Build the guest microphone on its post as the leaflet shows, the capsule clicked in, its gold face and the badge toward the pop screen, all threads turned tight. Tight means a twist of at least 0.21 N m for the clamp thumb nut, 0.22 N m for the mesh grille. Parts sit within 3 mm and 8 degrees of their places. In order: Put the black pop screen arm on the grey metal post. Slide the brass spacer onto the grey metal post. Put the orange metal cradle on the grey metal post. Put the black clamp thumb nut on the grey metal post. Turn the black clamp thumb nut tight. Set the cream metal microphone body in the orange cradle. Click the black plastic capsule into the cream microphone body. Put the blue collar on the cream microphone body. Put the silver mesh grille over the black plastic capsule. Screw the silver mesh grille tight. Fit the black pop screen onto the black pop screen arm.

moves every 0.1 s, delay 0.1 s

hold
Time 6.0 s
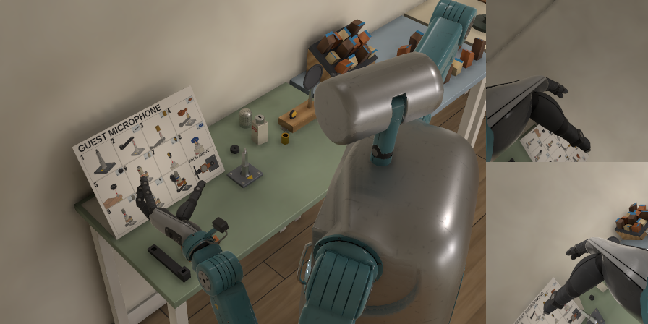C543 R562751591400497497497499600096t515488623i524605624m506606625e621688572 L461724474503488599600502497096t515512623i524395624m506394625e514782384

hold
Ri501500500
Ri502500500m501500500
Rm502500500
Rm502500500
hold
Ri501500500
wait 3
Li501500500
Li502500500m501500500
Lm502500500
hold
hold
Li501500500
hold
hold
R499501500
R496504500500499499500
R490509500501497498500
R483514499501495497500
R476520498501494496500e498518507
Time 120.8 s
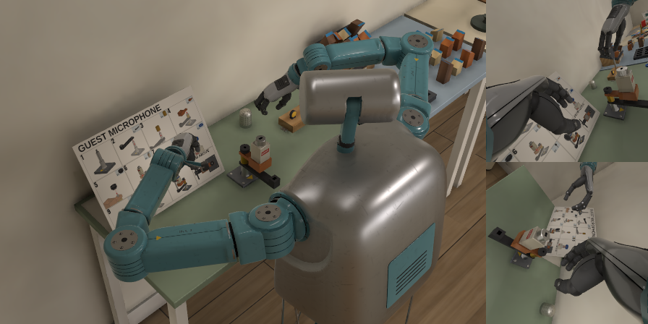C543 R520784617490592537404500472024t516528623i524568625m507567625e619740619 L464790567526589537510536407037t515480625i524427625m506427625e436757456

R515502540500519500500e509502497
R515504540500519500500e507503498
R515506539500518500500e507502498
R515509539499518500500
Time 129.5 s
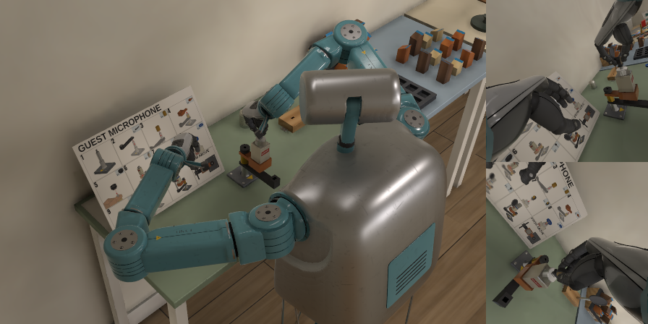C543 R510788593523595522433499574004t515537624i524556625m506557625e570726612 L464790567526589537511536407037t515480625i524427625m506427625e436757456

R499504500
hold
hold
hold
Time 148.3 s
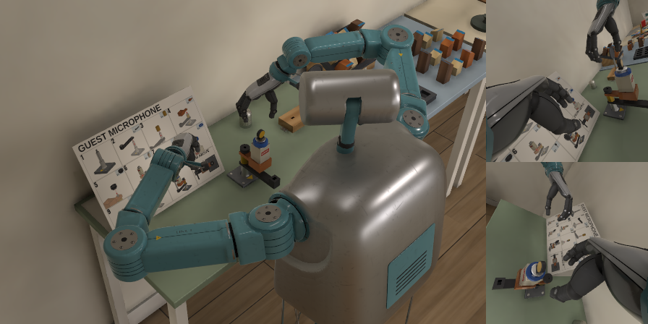C543 R509782606500600499401500490062t515509625i524585625m506585625e604735620 L464790567526589537511536407037t515480625i524427625m506427625e436757456

R494509552501514500500
R494512552501514500500
R493514551501513500500e490504501
R493517550501513500500e487504501
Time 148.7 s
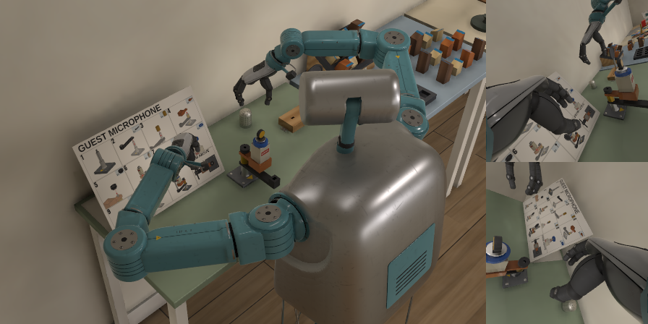C543 R506786628500600499400500510062t515509625i524585625m506585625e603738621 L464790567526589537511536407037t515480625i524427625m506427625e436757456

R493518550501513500500
R493521549501514500500
R493523548501514501500
R493526546501513501500
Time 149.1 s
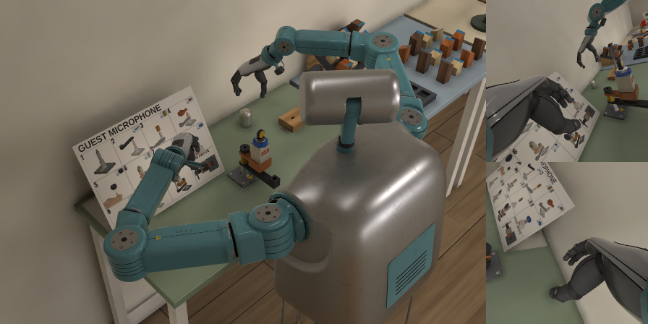C543 R504794649500600499404501529062t515509625i524586625m506585625e596741622 L464790567526589537511536407037t515480625i524427625m506427625e436757456

R494530543501513500500
R494535538501513500500
R495538531502512500500e477517495
R497535519502509500500
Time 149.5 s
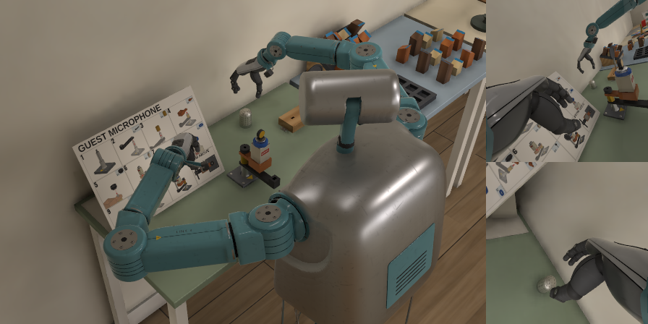C543 R502808666500600499411501546062t515509625i524586625m506585625e586749621 L464790567526589537511536407037t515480625i524427625m506427625e436757456

R498529508501506500500
R499521502
R499512501
hold
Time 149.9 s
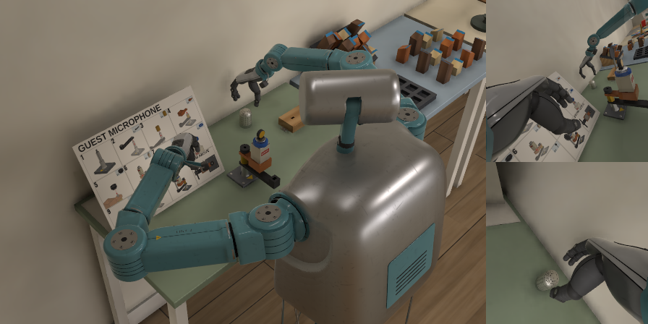C543 R501819670501600500415501553062t515509625i524586625m506585625e581754620 L464790567526589537510536407037t515480625i524427625m506427625e436757456

hold
R500500499500501500500
hold
R500500500
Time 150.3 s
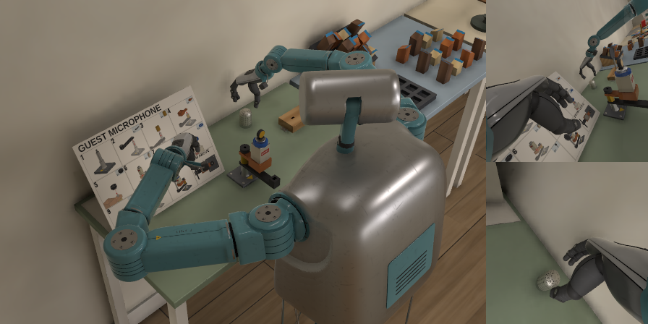C543 R501819670500600500416501554062t515509625i524586625m506585625e581755620 L464790567526589537510536407037t515480625i524427625m506427625e436757456

hold
hold
R499509502
R498518503501499501500
R498523503
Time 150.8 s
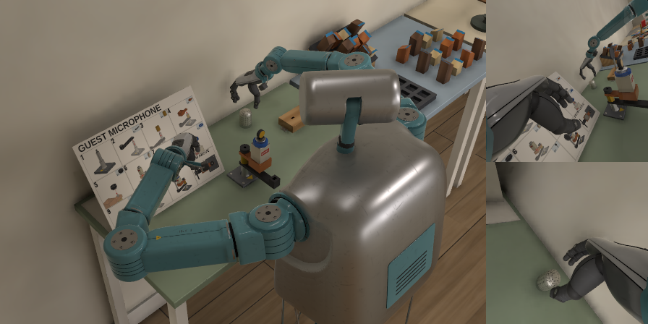C543 R501822670500600500415500553062t515509625i524586625m506585625e580756619 L464790567526589537510536407037t515480625i524427625m506427625e436757456

R499522502
R499522500
R500522500
R500520500
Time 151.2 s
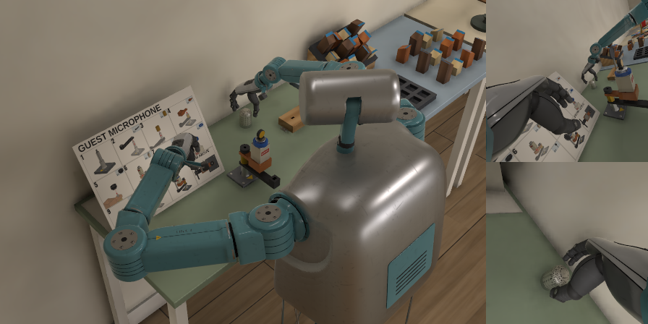C543 R500831671500600500415499553062t515509625i524586625m506585625e577762618 L464790567526589537511536407037t515480625i524427625m506427625e436757456

R500516500
R500509500
hold
hold
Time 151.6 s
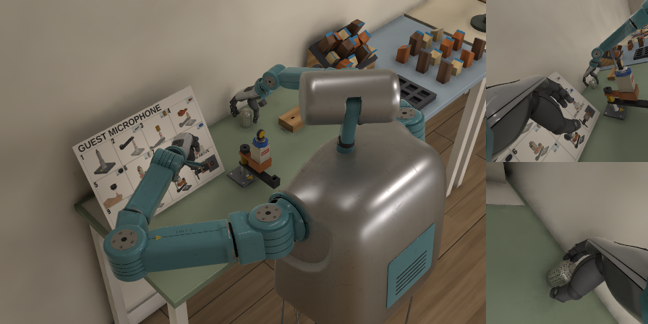C543 R500837671500600501415499553062t515509625i524586625m506585625e575766616 L464790567526589537510536407037t515480625i524427625m506427625e436757456

Rt500503500i500497500m500497500
Rt500508500i500492500m500492500
Rt500512500i500488500m500488500
Rt500511500i500489500m500489500
Rt501504500i500498500m500498500
Rt501509498i499496499m500496499
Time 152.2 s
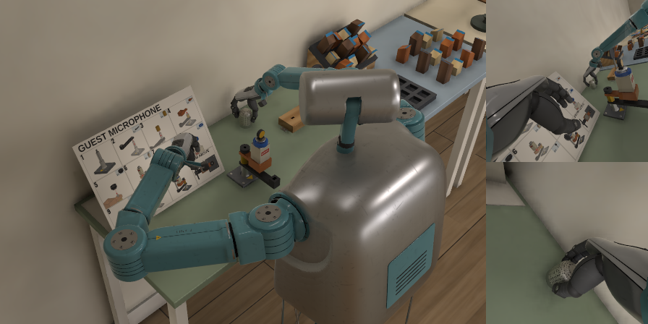C543 R500837671500600501415499553041t515518625i524575626m506575625e575766616 L464790567526589537510536407037t515480625i524427625m506427625e436757456

Rt501515497i499494499m500494498
Rt501515497i499492499m500492498
Rt501515497i499491499m500491498
Rt501515497m500490498
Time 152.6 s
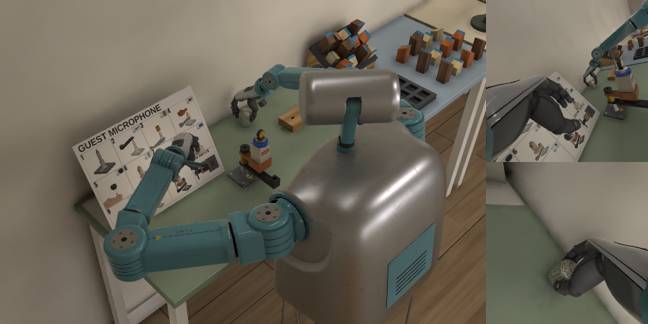C543 R500837671500600501415499553037t515522624i524573625m506574625e575766616 L464790567526589537511536407037t515480625i524427625m506427625e436757456

Rt501516497
hold
hold
Rt500514497i500493499m500493498
Rt500512498i500494499
